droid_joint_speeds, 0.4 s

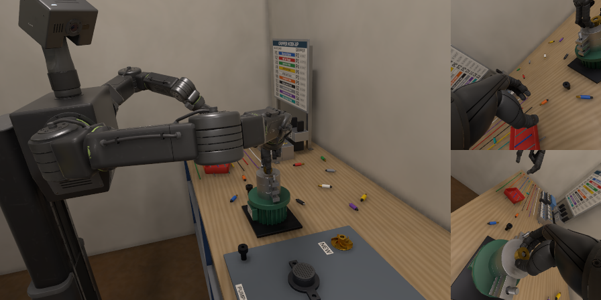R joints 94 24 -105 79 116 -47 -35, 563 -5 188, 0 -3 -100, 19 98 -3, 19, tips 14 24 104, 20 56 105, 4 55 105, -8 34 48, -18 35 43. L joints 121 76 -122 133 61 -65 65, 451 271 241, 0 0 -100, -100 0 0, 38, tips 12 -14 104, 20 -65 106, 6 -65 106, -9 -34 55, -18 -33 50. Torso joints 831. Base. Camera 284 -818 604, 17 91 -37, 97 -22 -9

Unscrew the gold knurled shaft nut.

[-0.09, -0.14, 0.16, -0.31, 0.10, -0.41, -0.55, 0.75, -0.004, -0.062, 0.023, 0.003, 0.033, 0.008, 0.000, 0.031, 0.011, 0.000, -0.002, 0.000, 0.000, 0.000, 0.000, 0.01, 0.00, 0.00, 0.01, 0.00, -0.01, 0.00, 0.52, 0.000, 0.000, 0.000, 0.000, 0.000, 0.000, 0.000, 0.000, 0.000, 0.000, 0.000, 0.000, 0.000, 0.000, 0.000, -0.002, 0.000, 0.000, 0.000]
